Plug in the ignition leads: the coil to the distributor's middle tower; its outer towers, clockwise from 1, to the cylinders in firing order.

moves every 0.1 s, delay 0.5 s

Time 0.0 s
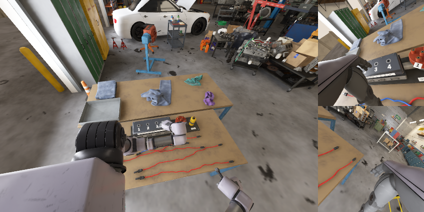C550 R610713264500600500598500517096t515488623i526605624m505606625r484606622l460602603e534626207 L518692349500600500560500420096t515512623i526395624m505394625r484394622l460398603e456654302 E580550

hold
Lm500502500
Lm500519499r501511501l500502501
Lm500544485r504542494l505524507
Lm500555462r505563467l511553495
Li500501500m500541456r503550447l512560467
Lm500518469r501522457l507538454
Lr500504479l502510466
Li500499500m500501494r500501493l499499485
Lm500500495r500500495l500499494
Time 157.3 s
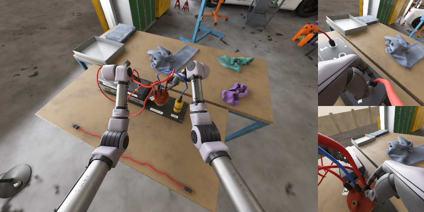C559 R513631361441572464467519592003t515533624i521557625m505545563r488543556l472540551e547608276 L465630375567573512550466420005t508469624i521442625m505455563r488457555l472460551e454614272 E500559

R500504499t505527488i498476488 L500505500t510472490i498527487
R499506499t506534483i497469482 L500508499t511465485i497533481
R499507498t507535483i498468482 L500511498t511464484i497535480
R499506497 L501513497t511463484
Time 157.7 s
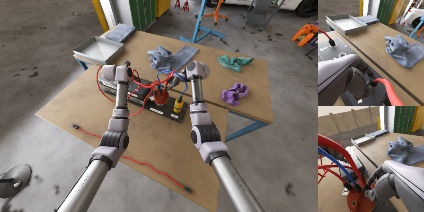C559 R513631361441572464467519593003t515533624i521557625m505545563r488543556l472540551e547608276 L465630375567573512550467420005t508469624i521442625m505455563r488457555l472460551e454614272 E500559

R500507497i498468481 L501514497
R500507497 L501511497t512463483
L501510497t512462483i497535479
hold
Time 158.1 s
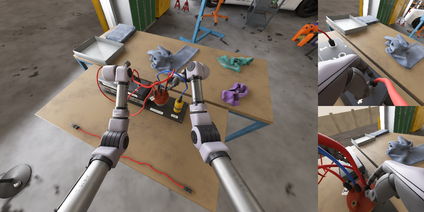C559 R513632361441572464467519592002t514534624i521557625m505545563r488543556l472540551e547608276 L465631375567573512550467420005t508469624i521443625m505455563r488457555l472460551e454615272 E500559

hold
hold
hold
hold
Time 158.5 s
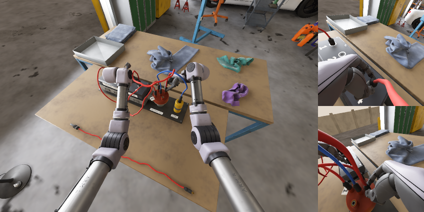C559 R513632361441573465467518593002t515534624i521557625m505545563r488543556l472540551e547609275 L465633375567573513551467420005t507469624i521443625m505455563r488457556l472460551e454616271 E500559

hold
hold
R500507495 L501511496
R500508494 L501513496
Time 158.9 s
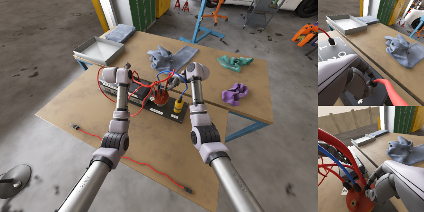C559 R513632361441572465467518593002t515534624i521557625m505545563r488543556l472540551e547609275 L465633375567573513551467420004t507469624i521444625m505455563r488457556l472460551e454616271 E500559

R500510494 L501516495
R500511493 L502520494
R500513493 L502523493
R500512493 L502526493
R500512493 L502528493
